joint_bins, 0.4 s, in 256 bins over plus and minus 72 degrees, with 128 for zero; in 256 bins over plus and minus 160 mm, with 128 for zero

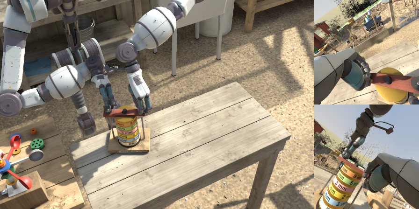R joints 37 35 -77 132 -54 -104 80, 500 -75 981, 70 -22 -68, 64 -21 74, 10, tips 22 42 154, 33 73 155, 9 73 154. L joints 106 35 -111 120 45 -73 98, 623 21 1020, 1 -1 -100, -100 -1 -1, 20, tips 21 -38 152, 34 -78 154, 9 -79 154. Torso joints 547. Base. Camera 1568 -449 2088, -61 36 -71, 55 83 -5

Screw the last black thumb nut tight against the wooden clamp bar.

126 131 131 128 130 134 129 24 128 128 128 128 128 128 128 128 128 127 127 129 127 129 125 132 0 128 126 128 128 131 128 128 130 127 128 128 128 128
